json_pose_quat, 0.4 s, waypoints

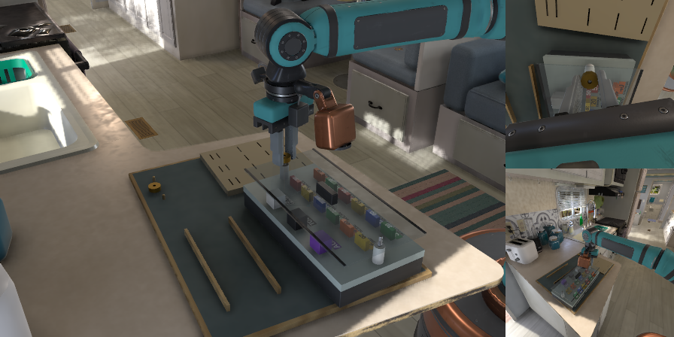R 670 -364 108, -1 0 -100, -100 4 1, 24. Camera 1342 208 608, -61 -60 -51, -69 73 -3
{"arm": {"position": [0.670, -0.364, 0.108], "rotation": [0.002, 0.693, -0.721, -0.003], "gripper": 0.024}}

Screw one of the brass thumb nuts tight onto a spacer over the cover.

{"arm": {"position": [0.671, -0.364, 0.108], "rotation": [0.001, 0.351, -0.936, 0.002], "gripper": 0.000}}
